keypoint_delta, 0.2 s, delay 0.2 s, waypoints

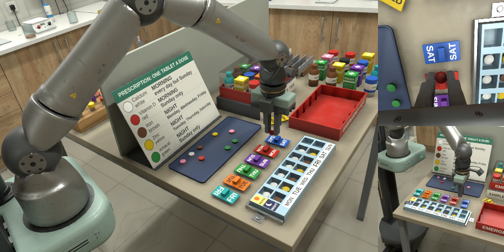R 171 528 773, -1 100 0, 76 1 -65, 17. Camera 1412, -7 53 85, 99 13 0

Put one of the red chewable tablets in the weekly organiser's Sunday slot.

R583511482506501498499500504
